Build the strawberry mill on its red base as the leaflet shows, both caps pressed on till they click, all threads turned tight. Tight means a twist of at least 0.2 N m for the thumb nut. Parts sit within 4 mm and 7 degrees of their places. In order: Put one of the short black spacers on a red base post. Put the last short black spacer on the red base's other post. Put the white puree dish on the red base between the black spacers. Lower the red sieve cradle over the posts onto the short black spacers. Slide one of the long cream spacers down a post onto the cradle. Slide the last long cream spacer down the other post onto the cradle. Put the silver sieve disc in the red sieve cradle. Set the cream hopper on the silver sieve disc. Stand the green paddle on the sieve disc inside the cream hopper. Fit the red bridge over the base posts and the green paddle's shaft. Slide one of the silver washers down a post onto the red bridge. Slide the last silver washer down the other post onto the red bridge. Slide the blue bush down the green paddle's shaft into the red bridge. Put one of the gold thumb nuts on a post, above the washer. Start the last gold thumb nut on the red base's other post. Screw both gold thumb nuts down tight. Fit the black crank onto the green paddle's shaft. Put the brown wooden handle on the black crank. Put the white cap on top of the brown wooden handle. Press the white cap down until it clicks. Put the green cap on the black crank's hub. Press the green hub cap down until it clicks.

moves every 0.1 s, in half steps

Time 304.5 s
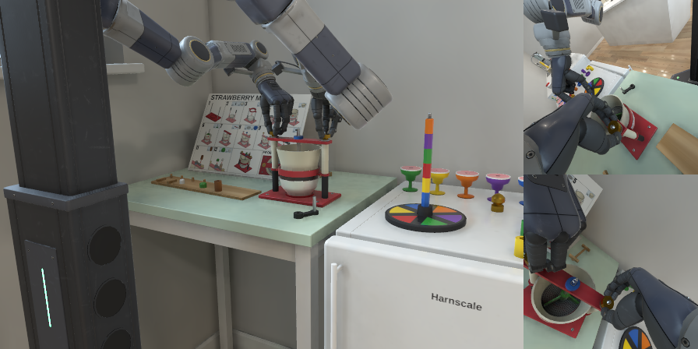C513 R540546559500600501557499582019t515529624i524563625m506564625r490543556l478542551e541516462 L507546581501600499444501583019t517470624i524436625m506437625r490457556l478458551e456498541

R497498497500494500500t500501500i500500501m500499500r500499500 L498496496500496500500t501500500i500501500m500501500
R497498497497482499500t500499500i500502500m500501500 L498496496500482500500t501502500i500499500m500499500
R497498497499468498500t500497500i500502500m500502500 L497498497500468500500t500502500i500497500m500497500
R497498497500446500500i500502499m500503499 L497498497500448500500t500502500i500496500m500496500
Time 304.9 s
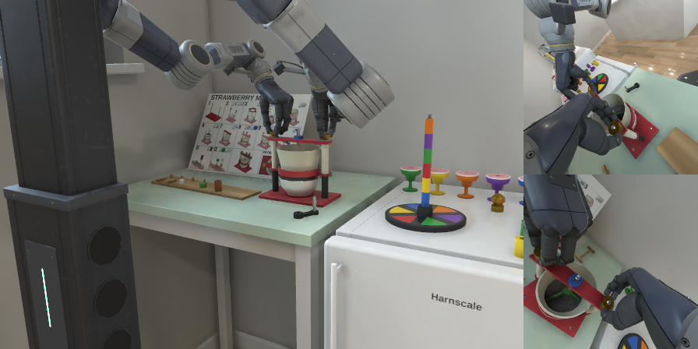C513 R540546559500600500545499589023t515527624i524565626m506566626r490542556l478542551e542515460 L507546581501600500434501575024t517473625i524435626m506435625r490457556l478458551e456501538

R498498496498424501500t500498500e532472478 L498500496500424500500e503546434
R499500498500410500500 L498500496501410502500
R501500497500406500500 L497500499499408503500
R501500497500406500500i500502500r500499502l500499501 L496500500500408500500
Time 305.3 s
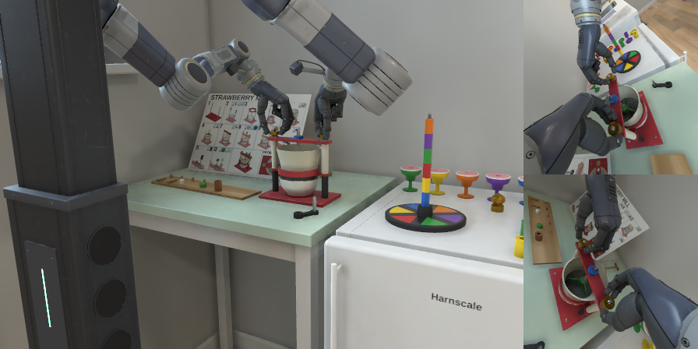C513 R539546559500600499482501598027t515526624i524566625m506568625r490542556l478542551e549508458 L507546581500600500402500520028t517475625i524432626m506432626r490457556l478458551e455512521

R498498501500404500500r500499504 L496500500500406500500r500501501l500500501e492532419
R496498502500402500500l500499501 L497498499500404500500t499500500r500502504l500502503
R496496502500398500500r500500503l500500502 L497498499500400500500t498500500r500501503l501503504
R496498500500394500500r500499504l501499505 L497498499498396501500r500501506l500501504e499504434
